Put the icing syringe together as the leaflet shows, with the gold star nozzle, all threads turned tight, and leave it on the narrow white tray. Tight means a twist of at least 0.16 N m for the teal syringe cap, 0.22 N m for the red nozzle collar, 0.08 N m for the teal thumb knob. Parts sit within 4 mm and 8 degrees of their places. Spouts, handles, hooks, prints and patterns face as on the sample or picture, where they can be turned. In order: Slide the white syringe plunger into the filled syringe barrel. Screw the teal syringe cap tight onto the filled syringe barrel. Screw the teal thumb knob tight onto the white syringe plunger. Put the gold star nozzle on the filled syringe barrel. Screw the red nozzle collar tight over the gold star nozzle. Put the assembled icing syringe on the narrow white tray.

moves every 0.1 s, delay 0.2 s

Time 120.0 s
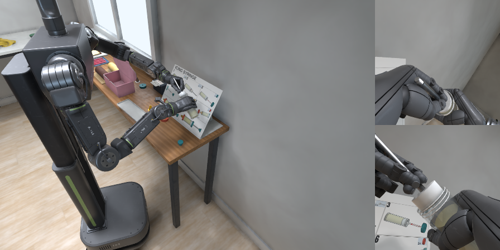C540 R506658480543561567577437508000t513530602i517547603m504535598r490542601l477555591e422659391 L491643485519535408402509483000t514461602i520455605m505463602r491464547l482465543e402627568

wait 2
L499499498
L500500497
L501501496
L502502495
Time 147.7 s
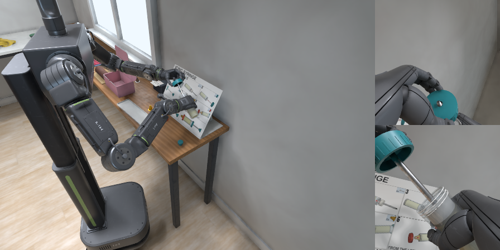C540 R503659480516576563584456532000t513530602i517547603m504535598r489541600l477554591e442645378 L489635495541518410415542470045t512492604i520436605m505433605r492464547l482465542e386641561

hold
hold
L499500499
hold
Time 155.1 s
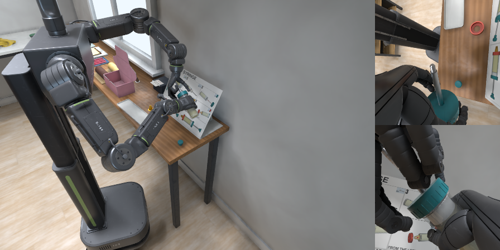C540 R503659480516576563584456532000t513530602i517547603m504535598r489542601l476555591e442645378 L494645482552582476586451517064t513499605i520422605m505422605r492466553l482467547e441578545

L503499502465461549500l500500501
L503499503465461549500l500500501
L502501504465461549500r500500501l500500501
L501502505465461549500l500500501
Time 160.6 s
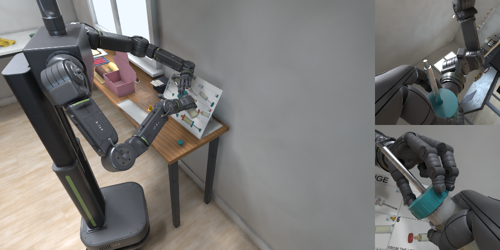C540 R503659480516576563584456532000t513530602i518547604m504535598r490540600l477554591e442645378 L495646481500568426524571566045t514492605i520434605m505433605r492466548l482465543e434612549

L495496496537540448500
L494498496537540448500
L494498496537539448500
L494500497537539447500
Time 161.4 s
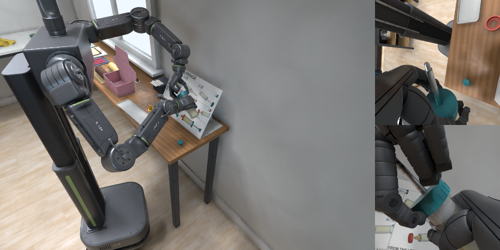C540 R503659479516576564584456532000t513530602i518547604m504535598r490540600l477554591e442645378 L495646481555579475583447516045t513491605i520434605m505433605r491465547l482465543e442577544

L494503499535539450500t500478497i499511499m501510498r500499500e503498492
L495501498528532458500t500492500i500503500m500504500e504513498
L496500497520524469500t501500500i500499500m500499500r500501500e503519504
L497499497510513484500t501501500i500498500r500501500e502518505
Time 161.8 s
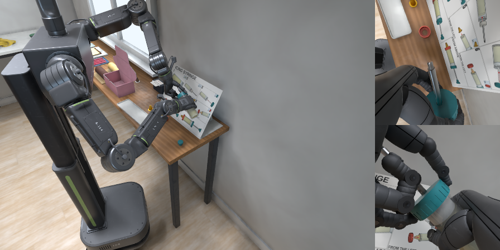C540 R503660479516576563584456532000t513530602i518547604m504535598r490540600l477554591e441645378 L495647482581551472538417459046t512492605i520434605m505433605r491464547l482465543e441567540

L497499497501503496500t500501500i500498500m500498500
Rt501521492r500499500 L497498497492493510500t499502500i500498500m500498500
L498498498485484521500t499505500i499495500m500495500r500500501l500500501
L499496498477475533500t500506500i499491500m500492500r500502502
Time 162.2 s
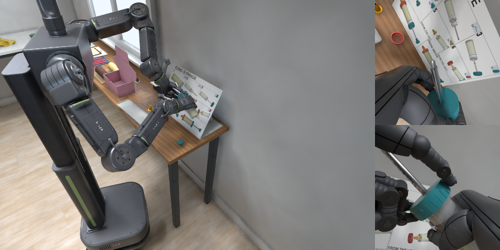C540 R503659480516576563584456532000t513530602i518547604m504535598r490540600l477554591e442645378 L495646481585539465516417446051t513494605i521430606m505430606r491465547l482465543e442572541

L501495498470469542500t500504500i499493500m500494500r500501505l500501503
Rr500499500 L502494498466465547500i500497500r500501504l501502505e499520508
L502494498464464549500e501527505
L502494499464463549500r500499503l500500503
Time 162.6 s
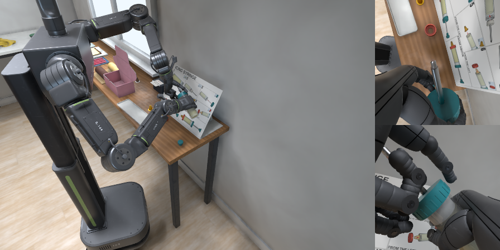C540 R503659480516576563584456532000t513530602i518547604m504535598r489541600l477554591e442645378 L495646481578557474550419470063t513499605i520423606m505423606r492467549l482465544e441574543

Rr501500500 L503495500463463549500t500499500r500499503l500500501
L503496501463463550500l500500501e502537497
Rr500499499 L503498502463463550500l500500501e501537495
Rr500495498 L504499503464463550500r500500501
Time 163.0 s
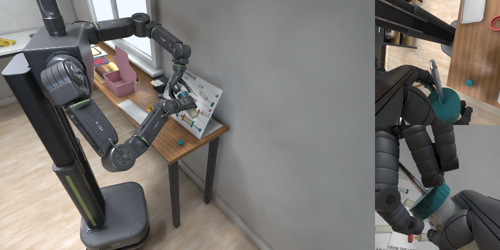C540 R503659480516576563584456532000t513530602i518547604m504535598r490542601l477555591e442645378 L495646480545585471588464532064t513499605i520422606m505422606r492466554l482467548e442583545

L504500504464463549500
Rr500498499 L503501504464463549500
Rr500502501 L501503505465463549500
L500504505465463550500
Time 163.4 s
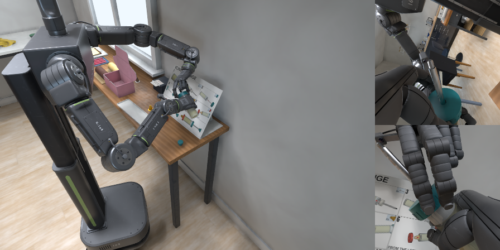C540 R503659480516576563584456532000t513530602i518547604m504535598r489540600l477554591e441645378 L495645480516586451573523565063t513498605i520422606m505422606r492466555l482467549e441596544

Rm500499500r500499500 L499505505465463550500
Rr501496498 L498505505464463550500
L497505504465464549500
Rr500498499 L496504503471471541500
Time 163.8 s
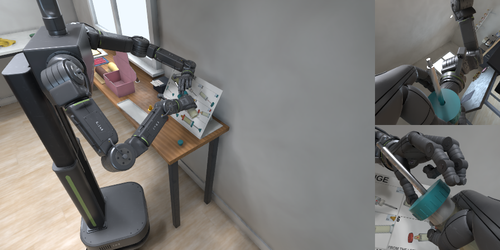C540 R503659480516576563584456532000t513530602i518547604m504535598r489542601l477554591e441645378 L496645481499561421508579561063t513498605i520422606m505422606r492466555l482467549e435612547

L496504502478478531500
L496503500484484522500
L497502500487486518500
Rr501500500 L497501500488487517500
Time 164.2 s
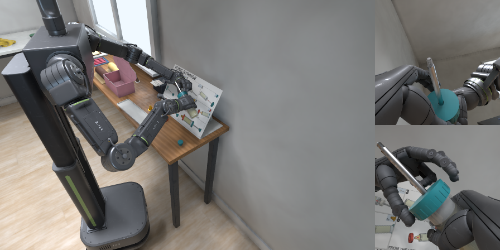C540 R503659480516576563584456532000t513530602i518547604m504535598r489541600l477554591e442645378 L496646482506535406456585529063t513498605i520422606m505422606r492466555l482467549e422624554

L497501500487487518500
L496501500481480526500
Rr500497499l501499500 L496502499475474535500
L495502499475474535500
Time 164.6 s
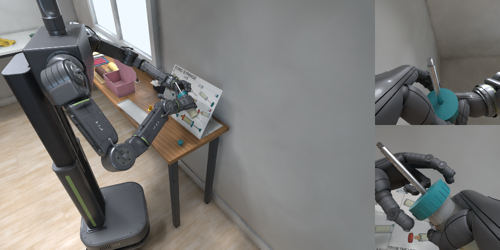C540 R503659480516576563584456532000t513530602i518547604m504535598r490541600l477554591e442645378 L496646482515523404437577509063t513498605i520422606m505422606r492466555l482467549e415630557

L494502499480479529500
L495501500488487517500
Rr500499500
hold
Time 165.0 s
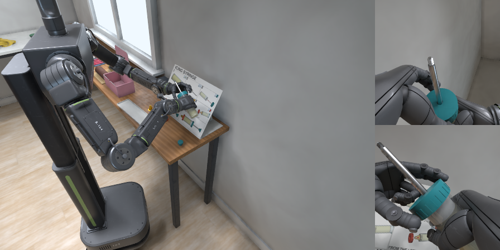C540 R503659480516576563584456532000t513530602i518547604m504535598r489540600l477554591e442645378 L496646481533509406417551476063t513498605i520422606m505422606r492466555l482467549e400642554

hold
Ri499491497r501500500
L498499499500500500500
L498499499
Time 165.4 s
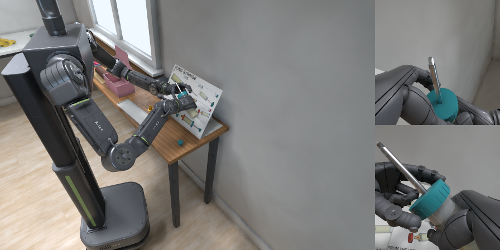C540 R503659480516576563584456532000t513530602i518547604m504535598r489541601l477554591e442645378 L496646482538507408415543469063t513498605i520422606m505422606r492466555l482467549e396646551

Rr500496498
hold
hold
Rr500499500 L499499500501500500500
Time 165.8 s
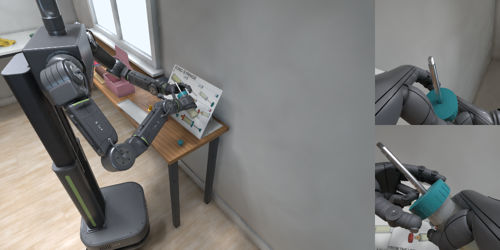C540 R503659480516576563584456532000t513530602i518547603m504535598r490541600l477554591e442645378 L495646481538507408415543469063t513498605i520422606m505422606r492466555l482467549e396646551

Rr500501501
Lt500496500i500504500m500504500l501501501
hold
Rr500498499 Lm500505500
Lt500497500i500504500m500505500
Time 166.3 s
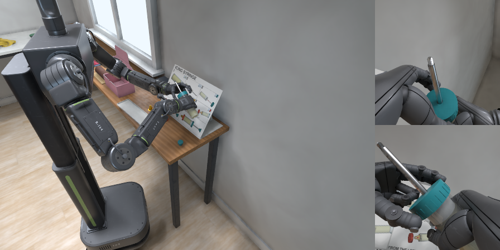C540 R503659480516576563584456532000t513530602i518547603m504535598r489541601l477554591e442645378 L495646481538507408415543469062t513498605i520423606m505423606r492466555l482467550e396646551

Lt500497500m500505500
Lt500497500i500504500m500505500
Lt500497500i500504500m500505500
Lt500501500i500504500m500501500
